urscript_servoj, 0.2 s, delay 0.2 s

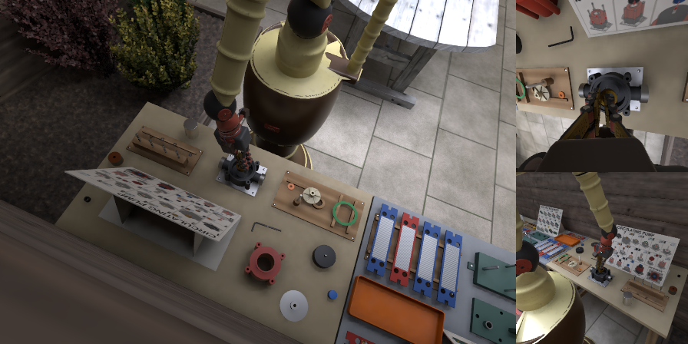R joints 14 2 47 108 34 30 -45, 426 -18 891, 1 29 -96, 0 -96 -29, 6. Torso joints 256. Base. Camera 827 124 1756, -41 -9 -91, -39 92 8
servoj([0.2462, 0.0419, 0.8204, 1.8895, 0.5934, 0.5299, -0.7847])
rq_move(243)
set_torso([0.256])
set_base([0.000, 0.000, 0.0000])

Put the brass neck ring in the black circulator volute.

servoj([0.2455, 0.0589, 0.8362, 1.8740, 0.6054, 0.5182, -0.8058])
rq_move(255)
